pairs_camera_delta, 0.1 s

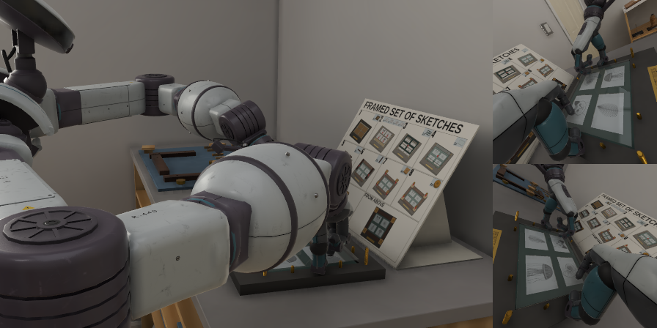R 148 178 968, 6 93 36, 44 -35 83, 15, tips 25 33 133, 26 84 135, 8 55 93. L 98 128 1162, 12 98 17, -80 0 60, 17, tips 24 -32 133, 26 -84 135, 8 -54 93. Base. Camera 427, 0 -97 -24

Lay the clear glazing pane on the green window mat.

R: position x=+0 y=+1 z=-1 rotation rx=+0.1 ry=+0.2 rz=+0.1 grip=-15 thumb thumb_x=+4 thumb_y=+7 thumb_z=-2 index index_x=+0 index_y=+0 index_z=+0 middle middle_x=+0 middle_y=+0 middle_z=+0 | L: position x=-1 y=+1 z=+1 rotation rx=-0.1 ry=-0.2 rz=-0.1 grip=-16 thumb thumb_x=+4 thumb_y=-7 thumb_z=-3 index index_x=+0 index_y=+1 index_z=+1 middle middle_x=+0 middle_y=+0 middle_z=+0 | base forward=+0 left=+0 turn_left=+0.0
